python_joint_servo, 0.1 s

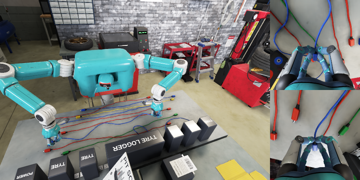R joints 97 81 -112 117 90 -63 71, 407 -375 866, 4 -9 -100, 95 -31 6, 12, tips 0 -10 121, 9 0 120, 0 16 122, -16 0 123. L joints 79 69 -80 118 86 -81 84, 418 278 885, 4 7 -100, -95 -31 -6, 12, tips 0 11 120, 8 0 119, 0 -15 122, -16 0 122. Torso joints 400. Base. Camera 972 -126 1591, -74 30 -60, 34 94 6
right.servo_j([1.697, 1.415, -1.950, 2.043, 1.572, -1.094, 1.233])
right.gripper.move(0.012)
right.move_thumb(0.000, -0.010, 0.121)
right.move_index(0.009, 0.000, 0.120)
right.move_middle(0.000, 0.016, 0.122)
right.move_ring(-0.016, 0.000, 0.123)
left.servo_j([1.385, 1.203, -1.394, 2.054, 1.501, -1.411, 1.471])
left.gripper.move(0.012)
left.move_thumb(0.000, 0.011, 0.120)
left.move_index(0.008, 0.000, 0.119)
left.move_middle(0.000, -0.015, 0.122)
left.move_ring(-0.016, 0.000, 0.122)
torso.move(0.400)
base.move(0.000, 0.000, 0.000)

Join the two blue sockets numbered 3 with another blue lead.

right.servo_j([1.698, 1.398, -1.931, 2.043, 1.565, -1.090, 1.093])
right.gripper.move(0.000)
right.move_thumb(0.000, -0.004, 0.118)
right.move_index(0.002, 0.000, 0.116)
right.move_middle(0.000, 0.002, 0.116)
right.move_ring(-0.002, 0.000, 0.116)
left.servo_j([1.407, 1.108, -1.389, 2.039, 1.482, -1.424, 1.388])
left.gripper.move(0.000)
left.move_thumb(0.000, 0.002, 0.115)
left.move_index(-0.003, 0.000, 0.112)
left.move_middle(0.000, 0.006, 0.111)
left.move_ring(0.003, 0.000, 0.112)
